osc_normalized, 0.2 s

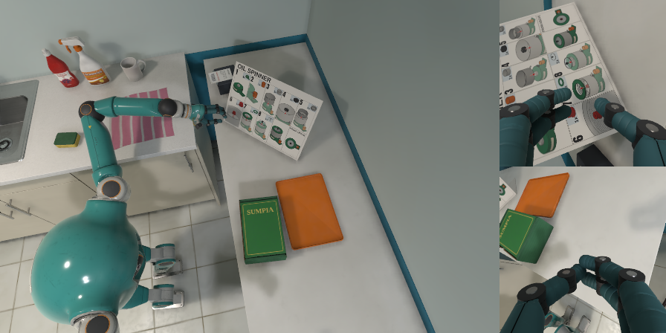R 630 -344 166, 36 58 -73, 44 -79 -42, 0, tips 0 -5 145, 12 4 147, -12 5 146. L 527 531 151, 83 9 -55, -55 -5 -84, 26, tips 0 22 146, 12 -21 146, -12 -21 146. Base. Camera 602 -254 1164, 2 46 -89, 99 -12 -4

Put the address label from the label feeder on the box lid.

[0.000, 0.000, 0.000, 0.000, 0.000, 0.000, 1.00, 0.000, 0.000, 0.000, 0.000, 0.000, 0.000, 0.000, 0.000, 0.000, 0.000, 0.000, 0.000, 0.000, 0.000, 0.000, 0.59, 0.000, 0.000, 0.000, 0.000, 0.000, 0.000, 0.000, 0.000, 0.000, 0.000, 0.060, 0.034]
